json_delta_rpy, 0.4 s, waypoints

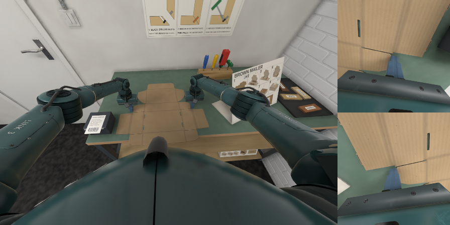R 602 -204 12, 0 -2 -100, 1 100 -2, 0. L 602 203 12, 0 2 -100, -1 100 2, 0. Base. Head -4 51. Camera 104 -6 586, 62 -5 -78, -8 -100 0

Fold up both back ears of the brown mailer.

{"right": {"position": {"x": 0.5, "y": 6.6, "z": 4.0}, "rotation": {"roll": 0.4, "pitch": -0.2, "yaw": 0.2}}, "left": {"position": {"x": 0.4, "y": -6.4, "z": 4.5}, "rotation": {"roll": -0.4, "pitch": -0.1, "yaw": -0.1}}, "base": {"forward": -0.2, "left": 0.0, "turn_left": 0.0}}
